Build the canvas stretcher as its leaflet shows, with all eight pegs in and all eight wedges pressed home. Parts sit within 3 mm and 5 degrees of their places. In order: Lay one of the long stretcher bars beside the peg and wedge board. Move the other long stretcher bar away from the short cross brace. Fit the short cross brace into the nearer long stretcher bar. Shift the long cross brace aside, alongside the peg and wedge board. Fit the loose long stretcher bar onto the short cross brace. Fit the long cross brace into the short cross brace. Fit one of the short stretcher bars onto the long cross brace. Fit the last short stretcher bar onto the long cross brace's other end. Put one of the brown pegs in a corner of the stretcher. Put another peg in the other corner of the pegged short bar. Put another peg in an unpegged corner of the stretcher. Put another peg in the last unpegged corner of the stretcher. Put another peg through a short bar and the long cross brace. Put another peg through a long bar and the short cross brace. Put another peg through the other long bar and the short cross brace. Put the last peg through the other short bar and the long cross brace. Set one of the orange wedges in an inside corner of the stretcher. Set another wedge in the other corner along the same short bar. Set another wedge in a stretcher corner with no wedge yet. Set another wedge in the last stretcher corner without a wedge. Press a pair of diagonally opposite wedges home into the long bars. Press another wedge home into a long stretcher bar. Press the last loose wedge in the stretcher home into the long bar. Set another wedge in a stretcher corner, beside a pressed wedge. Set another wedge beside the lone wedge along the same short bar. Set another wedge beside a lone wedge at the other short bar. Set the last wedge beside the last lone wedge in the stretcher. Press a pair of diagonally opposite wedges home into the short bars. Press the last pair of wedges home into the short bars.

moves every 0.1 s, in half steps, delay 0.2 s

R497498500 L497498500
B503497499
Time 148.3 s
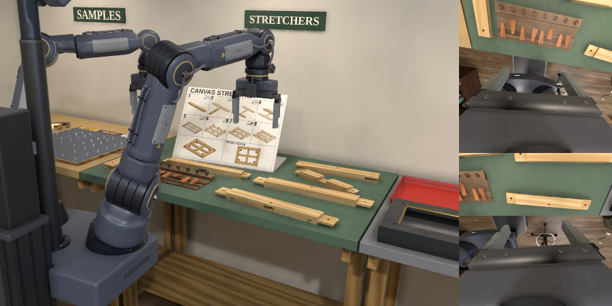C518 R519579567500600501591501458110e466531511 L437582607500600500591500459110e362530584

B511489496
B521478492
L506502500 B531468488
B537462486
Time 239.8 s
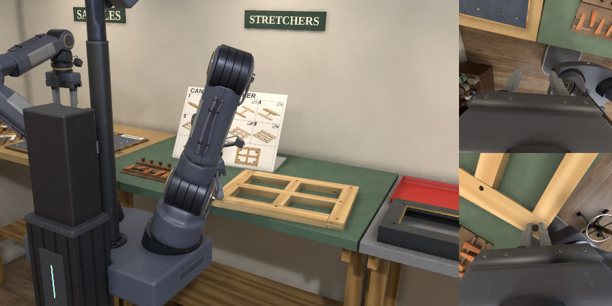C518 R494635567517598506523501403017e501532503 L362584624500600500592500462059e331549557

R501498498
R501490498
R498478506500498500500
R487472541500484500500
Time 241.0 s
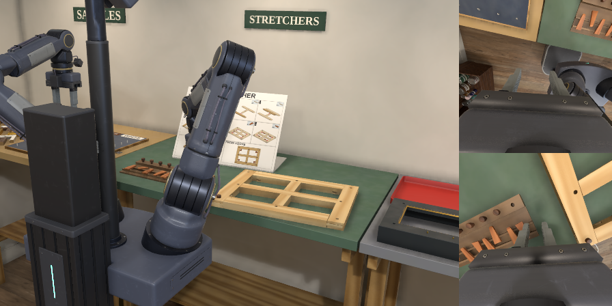C518 R479629608512599512574500432026e503533540 L362584624500600500592500462059e331549557

R474520572502468501500
R485524540502482501500
R497524510503494500500
R501514498
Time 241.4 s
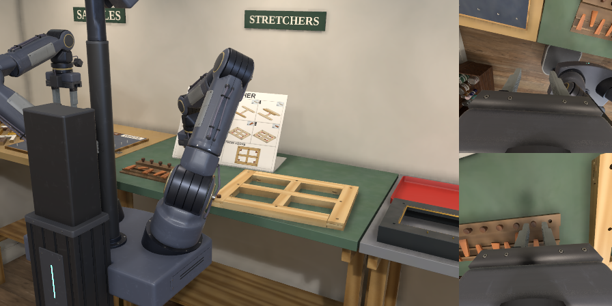C518 R473633625508599514587500451026e503539556 L362584625500600500592500462059e331549557

hold
R503500497500500500500
hold
R500498497500500500474
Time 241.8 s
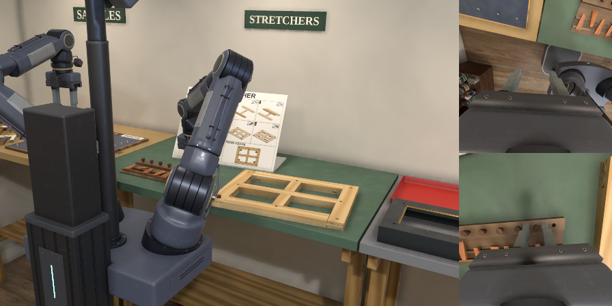C518 R473635625508598515588500452026e502539557 L362584624500600500592500462059e331549557

R500498497
hold
hold
hold
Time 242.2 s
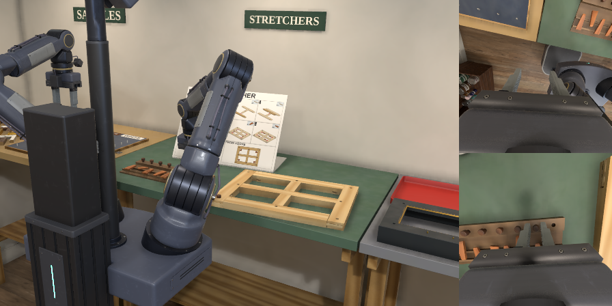C518 R473635625508599515588500452014e502539557 L362584624500600500592500462059e331549557

hold
R501496498
R501484498
R507468498
R534452500
R570446501
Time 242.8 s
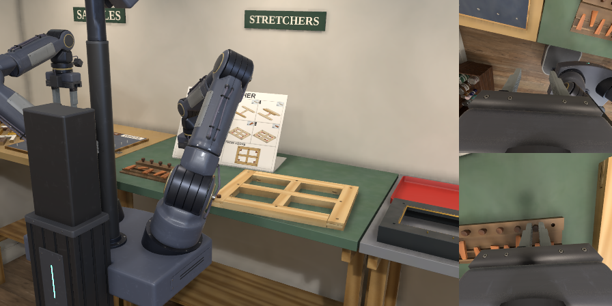C518 R474633625508599515588500452013e503538555 L362584625500600500592500462059e331549557

R601464501
R622484503
R628496503
R622502503
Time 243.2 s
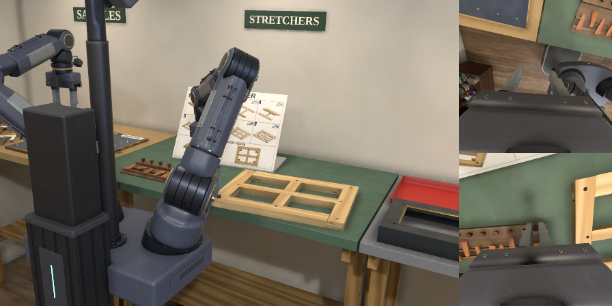C518 R490624626508599515588500452013e509537547 L362584624500600500592500462059e331549557

R604510504
R585518501
R544522500
R514520499
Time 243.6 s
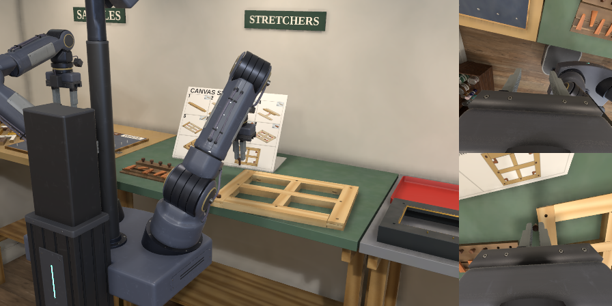C518 R515625627508599515588500452013e515540545 L362584624500600500592500462059e331549557

R500512497
hold
hold
hold
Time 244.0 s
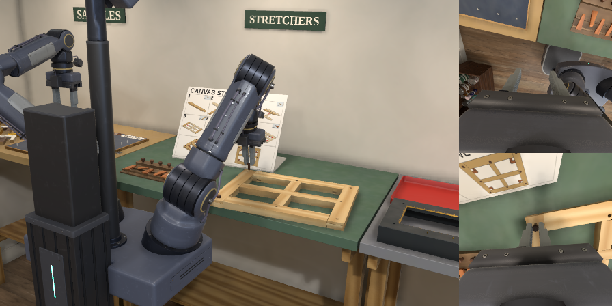C518 R519629627508598515588500452013e516541546 L362584624500600500592500462059e331549557

R497502497502500501500
R497506497
R498508496502500501500
R500510497
R501510498
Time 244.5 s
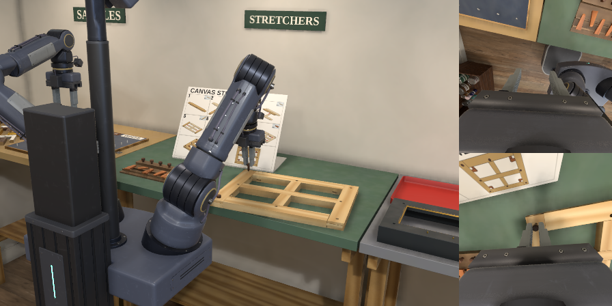C518 R519630627508598516588501452013e517541546 L362584624500600500592500462059e331549557

R500508500
R498510499
R498516499e509506505
R498522499
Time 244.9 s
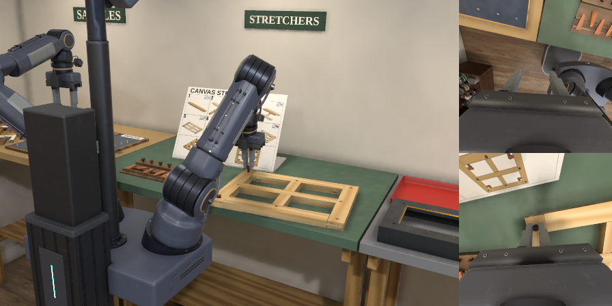C518 R519632627508598516588501452013e517541546 L362584624500600500592500462059e331549557

R500524497
R498512499
R498496499
hold
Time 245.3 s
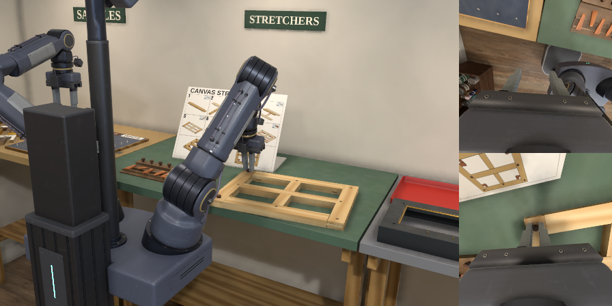C518 R519635627508598516588501452013e518542547 L362584624500600500592500462059e331549557

hold
hold
R500496497501500498513
hold
hold
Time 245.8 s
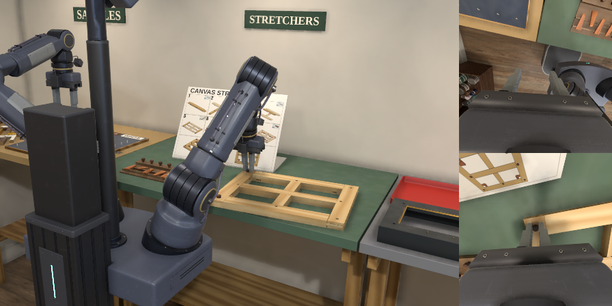C518 R518635627508598516588501452013e518542547 L362584624500600500592500462059e331549557

hold
hold
hold
R500494500
